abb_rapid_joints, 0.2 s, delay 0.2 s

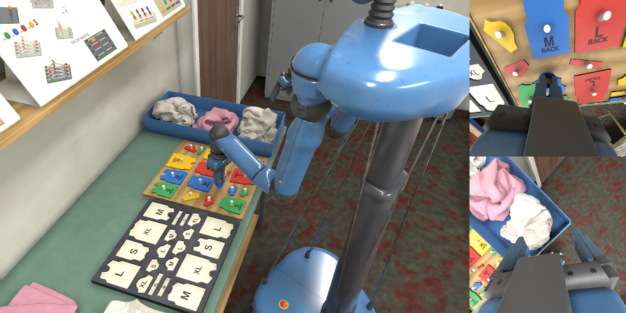R joints 12 10 125 0 -110 0, 517 -309 227, 41 -9 -91, -21 -98 0, 94. L joints -2 2 108 0 -110 5, 442 201 71, 0 0 -100, 5 -100 0, 11. Torso joints 717. Base. Camera -355 1058 1105, 51 -60 -62, -75 -66 2
T_ROB_R: MoveAbsJ [12.0,10.4,124.7,0.1,-110.1,0.0], vmax, fine, tool0;
T_ROB_R: g_MoveTo 94.0;
T_ROB_L: MoveAbsJ [-2.3,2.1,108.0,-0.1,-110.0,5.0], vmax, fine, tool0;
T_ROB_L: g_MoveTo 10.9;
Set_torso [716.9];
Set_base [0.0,0.0,0.0];

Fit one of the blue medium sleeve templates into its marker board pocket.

T_ROB_R: MoveAbsJ [12.0,10.5,124.6,0.1,-110.1,0.0], vmax, fine, tool0;
T_ROB_L: MoveAbsJ [13.7,-1.1,112.2,-0.2,-111.0,-11.0], vmax, fine, tool0;
T_ROB_L: g_MoveTo 0.0;
